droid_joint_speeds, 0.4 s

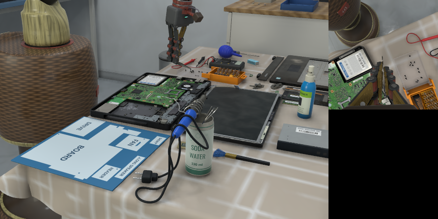R joints 11 11 29 105 7 42 -149, 486 -69 77, -11 10 -99, 74 67 -1, 3. Torso joints 92. Base. Camera 417 -1443 457, 2 92 -39, 100 -2 1

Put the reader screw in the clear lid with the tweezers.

[-0.32, 0.19, 0.02, -0.19, -0.15, -0.09, -0.32, 1.00, 0.000, 0.000, 0.000, 0.000]
